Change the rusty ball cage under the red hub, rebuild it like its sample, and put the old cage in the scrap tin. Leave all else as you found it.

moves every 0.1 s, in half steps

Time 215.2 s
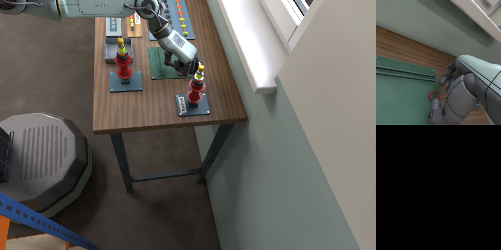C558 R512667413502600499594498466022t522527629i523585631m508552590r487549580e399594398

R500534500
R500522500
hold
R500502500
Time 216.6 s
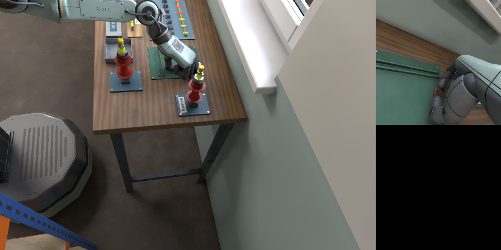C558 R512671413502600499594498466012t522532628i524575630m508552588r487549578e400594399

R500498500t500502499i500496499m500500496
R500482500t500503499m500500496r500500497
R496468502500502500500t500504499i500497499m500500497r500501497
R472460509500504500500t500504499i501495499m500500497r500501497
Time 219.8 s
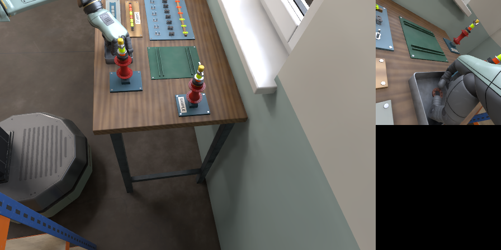C558 R453670430504599489580490442011t522535629i524575631m508554576r486552567e359608395

Rt500499500i500501500
Rt500498500
Ri500501499
Rt500497500i499505500m500499504r500499503
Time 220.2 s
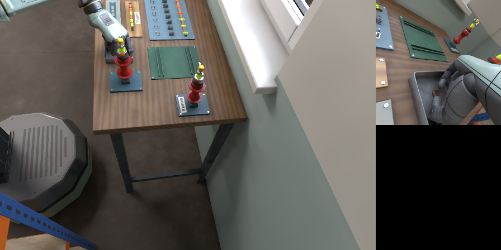C558 R453670430504599488581490442013t523533629i523576631m508554576r486552568e359608395

Ri499505500m500500507r500499506
Rt500499500i500504500m500500507r500499506
Rm500500507r500499506
Rm500499505r500498505
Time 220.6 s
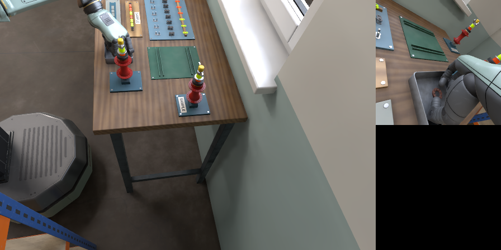C558 R453670430504599488581490442017t523531629i523581631m508553586r487550575e359608395

R500492500
R500480500
R500466500t500501500
R498456500m500500501r500500501
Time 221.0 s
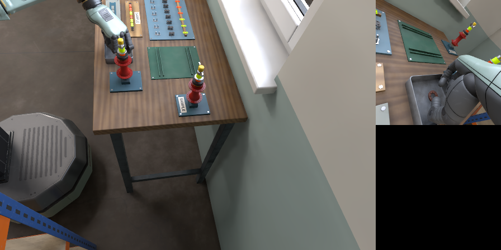C558 R453665430504599489581490442016t523532629i523581631m508552587r487549578e358608395

R500456500m500500502
R500462500r500500502
R500474500
hold
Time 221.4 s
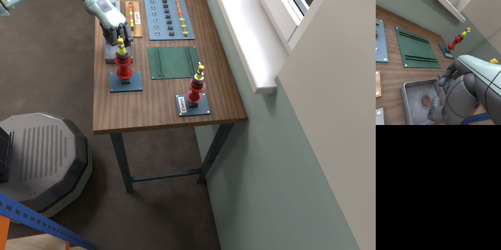C558 R453657430504599489581490442016t523532629i523581631m508552589r487549580e358608395

hold
R500500500
hold
R500494500t499497499i499503499
R500482500t500493500i499506499
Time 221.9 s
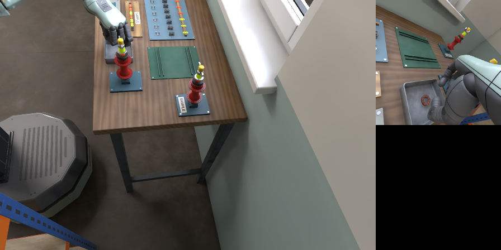C558 R453657430504599488581490442016t522532629i523581631m508552589r487549580e358608395

R500474500t499490501i498509501
R502470498500498500500t498489507i498510507
R500468496t497489512i498509511
R500468496500498500500t498490516i498510516
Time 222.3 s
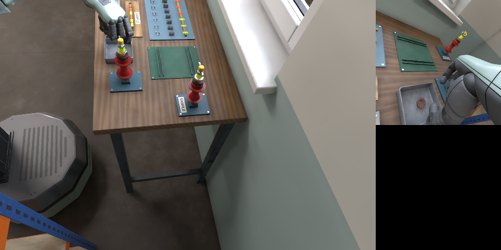C558 R453651430504599489581490442036t520518636i520594638m508552589r487549580e359608395

R500468496502496500500t499490513i499509512
R498468494502496502500t502490507i500510506
R498468492500494502500t501491502i500510502
R500470492500494500500t501489500i500511500
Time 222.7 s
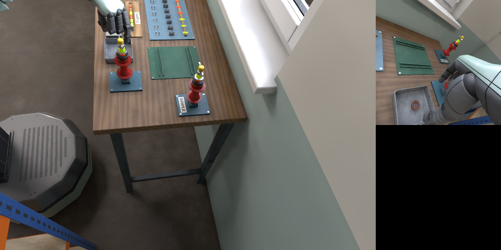C558 R453643429504599490583491445056t521505649i519608650m508552589r487549580e358608394

R500470490502492500500t501488500i500510500
R498470488502490502500t499488499i500510499
R496470486502490502500t498490499i500509499
R498472486502490502500t499493499i501506499
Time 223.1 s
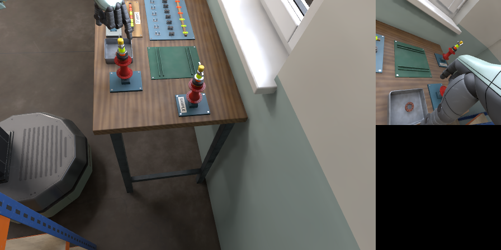C558 R452637426504600492587492451078t520490648i519622649m508552589r487549580e357608392

R498472486502490502500
R498470486502490502500t500499500i500501500
R498470486502490502500
R498470488502490502500
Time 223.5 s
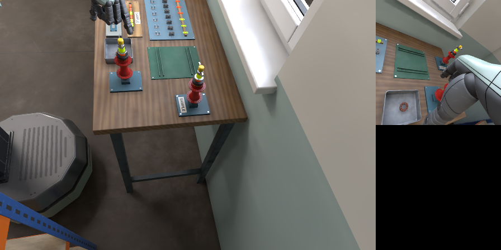C558 R452630423503600494590495458083t520486647i520624649m508552589r487549580e356608391

R498470486502490502500
R500472486502490502500
R500472486502490502500
R498470486502490502500
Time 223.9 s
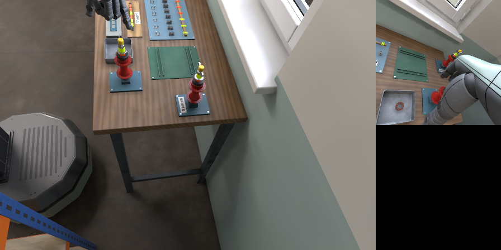C558 R452624420502600496594497465082t520487647i520624649m508552589r487549580e356608390

R498470486502490500500
R498470486502490500500
R498472486502490502500
R498470486502490502500
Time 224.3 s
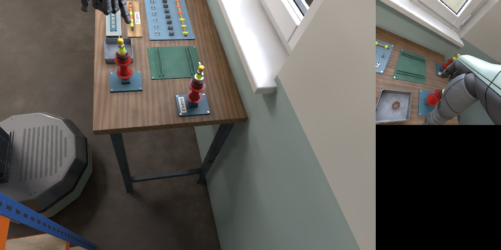C558 R451617417502600497596498472082t520487647i520624649m508552589r487549580e356608390

R498470488504490502500
R500472488504490502500
R500472486502490502500
R498472486500492502500
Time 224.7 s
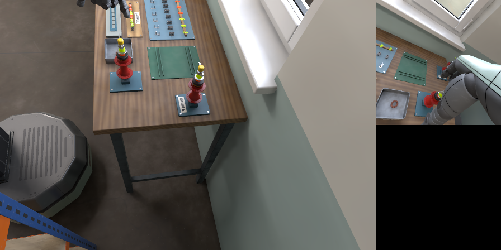C558 R451611414500600500598500480082t520487647i520624649m508552589r487549580e359608390

R498480490500494502500
hold
hold
hold
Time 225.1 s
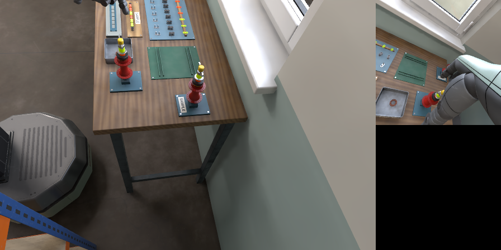C558 R450608413500600500599500483082t520487647i520624649m508552589r487549580e360608390

hold
hold
hold
hold
